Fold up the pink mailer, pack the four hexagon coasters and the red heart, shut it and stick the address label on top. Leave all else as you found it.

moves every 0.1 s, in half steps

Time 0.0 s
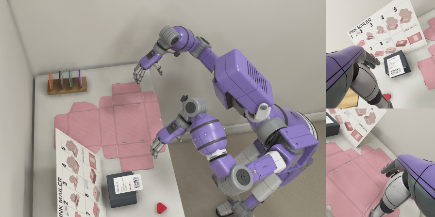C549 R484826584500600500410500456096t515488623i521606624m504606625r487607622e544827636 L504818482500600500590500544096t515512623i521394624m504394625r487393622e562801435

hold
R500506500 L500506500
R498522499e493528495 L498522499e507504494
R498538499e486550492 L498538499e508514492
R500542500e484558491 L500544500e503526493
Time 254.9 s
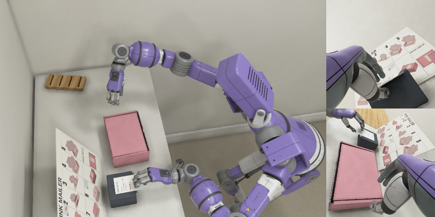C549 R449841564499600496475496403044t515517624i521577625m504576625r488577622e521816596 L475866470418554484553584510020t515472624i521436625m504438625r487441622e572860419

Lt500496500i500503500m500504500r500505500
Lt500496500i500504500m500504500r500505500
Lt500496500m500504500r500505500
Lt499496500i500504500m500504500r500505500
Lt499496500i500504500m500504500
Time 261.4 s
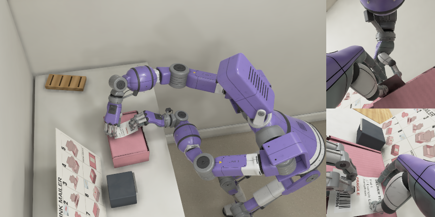C549 R447864537499600497475497403044t515518624i521577625m504576625r488577622e517828589 L466861542412540476539592511016t514469624i521439625m501438625r487441620e545861486

Lt500509501m502497500r500493501
Lm502499500
hold
Rt501499501 L496502498t500502501m501500500
L496500500
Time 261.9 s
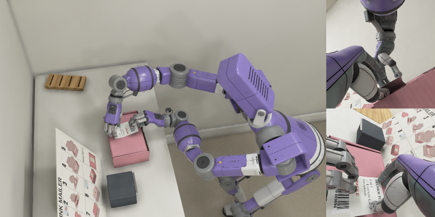C549 R447864537499600497475497403044t515518624i521577625m504576625r488577622e517828589 L466861542412540476539592511022t515474624i521437625m504437625r487436621e545861486

L494500499t500501501
L494498499t500499500
hold
Lt500498500
L502498501t500498500
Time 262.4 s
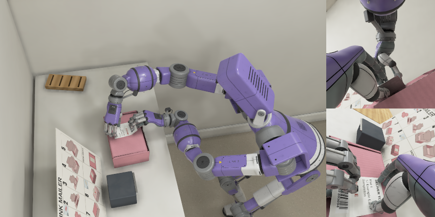C549 R447864536499600497475497403044t515518625i521577625m504576625r487577622e517828588 L465860542412540476539592511022t515474625i521437625m504437625r487436621e545860486

L507496503t500497500
L511496505t500496499
L515494506t500495499
L518492508t499493498
L518492508t499493498
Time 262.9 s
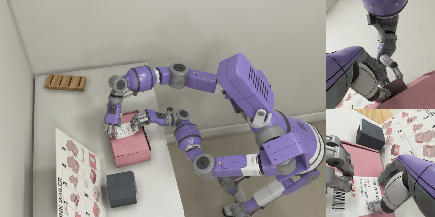C549 R447864536499600497475497403046t518516625i521577625m504576625r487577622e517828589 L468860542412540476539592511024t517476626i521437625m504437625r487436621e545861485

L520492509t498491498
Rt496501500 L522490510t498490497e497494501
Rt494502500 L524490510501500498500
R498526506497500501500 L526490511t497490497
Rt492503499 L518492508t497490497
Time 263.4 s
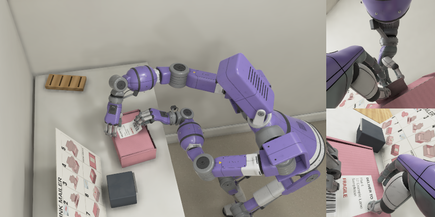C549 R447864536499600498474498403046t519515625i521577625m504576625r488577622e517828589 L472859544412541475539591511023t516475625i521437625m504437625r487436621e545861485

Rt492503499 Lt497489497
Rt491504499 Lt497489497
R495526502t490504500 Lt497489497
Lt497489497
Rt489505500
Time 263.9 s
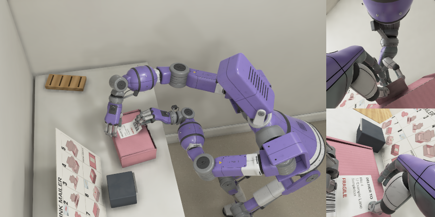C549 R447864536499600498474498403046t518515624i521577625m504576625r488577622e517828589 L473858544412541476539591511019t515471624i521437625m504437625r487436621e545861485

R494524504 Lt498490497
R494510504t488506499 L501498503
R498494504t488506499 L499498502
R525488507497490501500e508496532 L499498502t499494498
R554486510497482501500t501500500e518496558 Lt500499499
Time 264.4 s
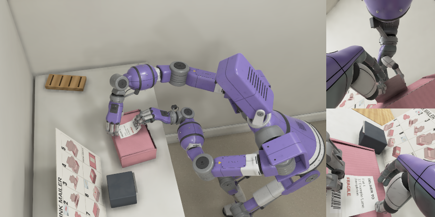C549 R450862537499600497479497402040t506521624i521577625m504576625r487577622e517828592 L473858544412541476539591511011t513462622i521437625m504437625r487436621e545860485

R550498511t507497501 Lt501502500
R527510507498496499500t508496501 Lt501504501
R510518502 Lt502505502
R502520501 Lt502505502
R500524500t502499500 L500500500t502503501
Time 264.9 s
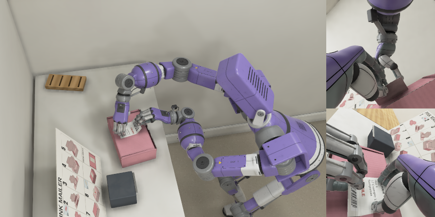C549 R456864538499600496482496402044t513518624i521577625m504576625r487577622e520829600 L473858544412541476539591511018t514470624i521437625m504437625r487436621e545861485

R498528499t503499500 Lt502502501
R497528501 L504498502t502500500
R497528501t504500500 L505498504t502500500
R496528500t504500501 L507496505
Rt504500501 L508496506t502497499
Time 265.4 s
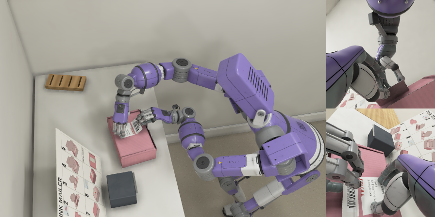C549 R455864538499600497482497402045t514516624i521577625m504576625r487577622e520829599 L474858544412541476539591511024t515476625i521437625m504437625r487436621e545861485

R497526501t502503501i500499500 L510494507t502494499
R497526501t501508500i500496500m500498500 L513494506t500495499
Rt501511499i500494499 L507496503t499498500
L507498503
Rt501509500i500498500 L509496504
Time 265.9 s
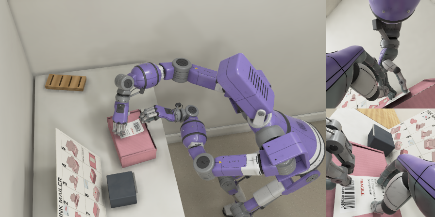C549 R455864539499600498482497402040t515518624i521571624m504575625r487577622e520829598 L478856546412541476539591511018t515470624i521437625m504437625r487436621e545861486

Rt501506500i500501501 L507496503
Rt501504500i500503501 L504498502
Rt501499500i500505500m500502500
hold
Rt501500501i501505500
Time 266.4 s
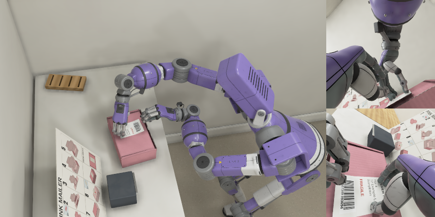C549 R455864538499600497482497402045t515516623i521576625m504575625r487577622e520829598 L479855546412541476539591511018t515470624i521437625m504437625r487436621e545861486

Rm500502500
R497526501i500500501m500502501
Rt501502501i500499500m500501500 L496502500
L495504502
Rt501503501m500499500
L496502500
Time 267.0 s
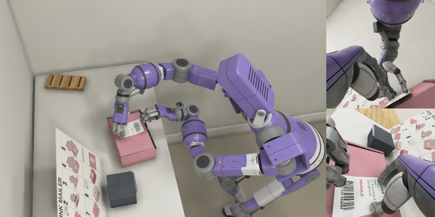C549 R455864538499600498482497402045t515516625i521576625m504576625r487577622e520829598 L479855546412541476539591511018t515470624i521437625m504437625r487436621e545861486

hold
hold
R497516501t502503500 L516494463503506488500
R499502502 L537486425504514476500
R503490499 L544482408506516472500e503494383
R510478502 L546480409506516470500e508482386
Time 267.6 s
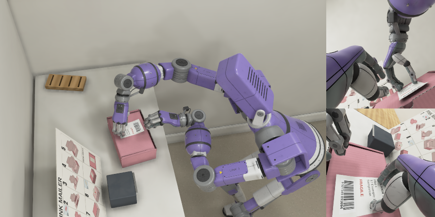C549 R455863538500600497482497402043t516519625i521576625m504576625r487577622e520829599 L485853533417554484553584510018t515470624i521437625m504437625r487436621e545861469

R531476514t499499500 L537480409504518471500e520486389
R550484520 L527480407502518470500e530490391
R556498522 L521480402501518472500e540484389
R554510521 L519478401501520472500e549476386
R534520512 L516480402501520472500e557472394
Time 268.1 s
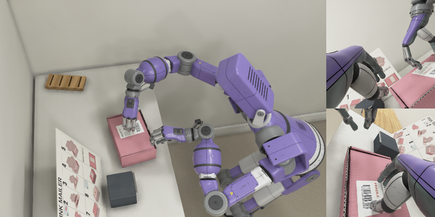C549 R468861543499600497482496402043t515518625i521576625m504576625r487577622e527829612 L493849508433574499574567500018t515470624i521437625m504437625r487436621e554857438

R515524505 L516480409500520474500e561472404
R504524500 L510488446500512485500e539482445
R499520502 L503496482501504494500
R499516502
R499520502 L497502501
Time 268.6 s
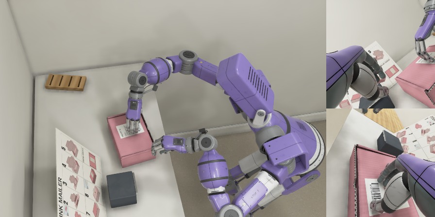C549 R470864543499600496482496402042t515519624i521576625m504576625r487577622e528830614 L496846496443582505582557492018t515470624i521437625m504437625r487436621e562852425

Rt499498500
R497518501
R497504501
R498484504t500498500
R500450511
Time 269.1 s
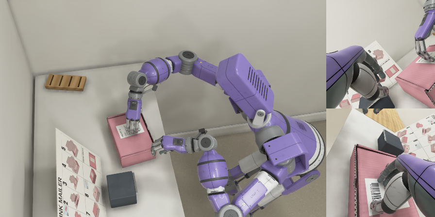C549 R470864543500600497482497402044t515517624i521576625m504576625r487577622e528830613 L495846496443582505582557492018t515470624i521437625m504437625r487436621e562853425

R502426525t500499500e503466503
R496440550
R483462575t500501500
R475478587
R475482592
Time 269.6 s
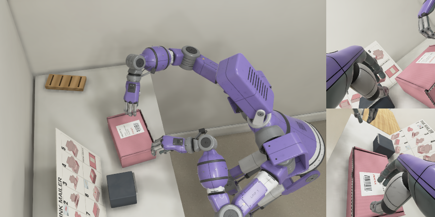C549 R467850559499600496482496402044t515517624i521576625m504576625r487577622e530825617 L495846496443582505582557492018t515470624i521437625m504437625r487436621e562852425

R477482588
R478484582e502486501
R486490553
hold
hold
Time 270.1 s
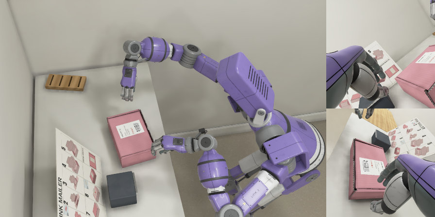C549 R463847576499600496482496402044t515517624i521576625m504576625r487577622e531823617 L495846496443582505582557492018t515470624i521437625m504437625r487436621e563852425

hold
hold
hold
L503498499
hold
hold
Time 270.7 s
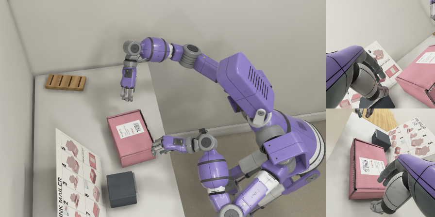C549 R463847575499600496482496402044t515517624i521576625m504576625r487577622e531823617 L496846496443582505582557492018t515470624i521437625m504437625r487436621e563852425

hold
hold
hold
hold
hold
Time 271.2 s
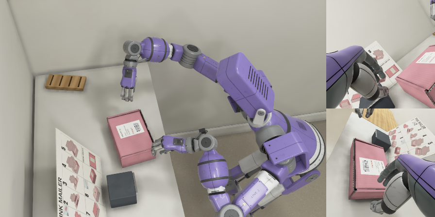C549 R463847575499600496482496402044t515517624i521576625m504576625r487577622e531823617 L496846496443582505582557492018t515470624i521437625m504437625r487436621e563852425

hold
hold
hold
hold
hold
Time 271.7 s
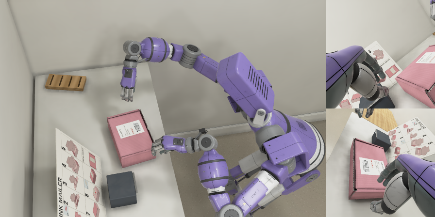C549 R463847575499600496482496402044t515517624i521576625m504576625r487577622e531823617 L496846496443582505582557492018t515470624i521437625m504437625r487436621e563852425

done
